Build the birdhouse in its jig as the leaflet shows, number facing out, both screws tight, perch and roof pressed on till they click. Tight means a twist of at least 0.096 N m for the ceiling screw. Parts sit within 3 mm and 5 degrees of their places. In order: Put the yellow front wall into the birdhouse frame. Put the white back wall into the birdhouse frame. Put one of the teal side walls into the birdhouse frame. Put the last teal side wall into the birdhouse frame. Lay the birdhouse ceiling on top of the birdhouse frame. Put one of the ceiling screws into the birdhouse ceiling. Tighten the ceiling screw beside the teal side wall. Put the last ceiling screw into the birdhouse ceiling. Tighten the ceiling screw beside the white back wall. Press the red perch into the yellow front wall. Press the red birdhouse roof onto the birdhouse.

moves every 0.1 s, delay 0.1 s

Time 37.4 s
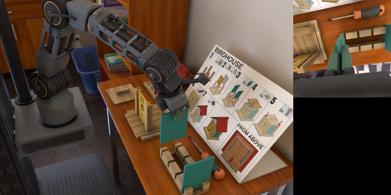C536 R530628408531594512538499408005e439559441

R494465522500500501500
R492471529
R491478534500500501500
R490485537499500502500
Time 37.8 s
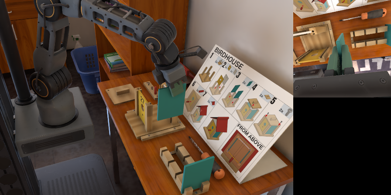C536 R528613420530595511538499407005e432556447

R490490538
R491497534500499501500
R493503528500499501500
R495506520
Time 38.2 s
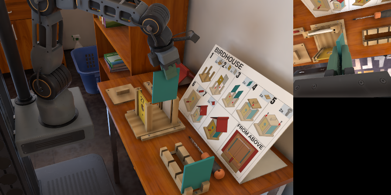C536 R524610436527596510538499408005e425553453

R496506512
R497505505
R498504501
hold
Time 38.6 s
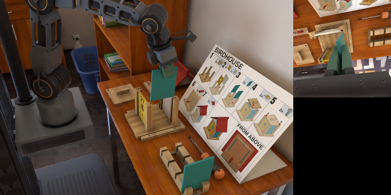C536 R524612441527596510538499408005e423553455

hold
hold
R498501498500500501500
R498503497
R498505497
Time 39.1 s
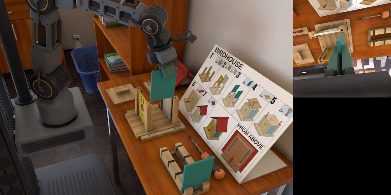C536 R523612441526596510538499408005e423553455

R498506498501500501500
R499506499
R500504499
R500503499500500499500
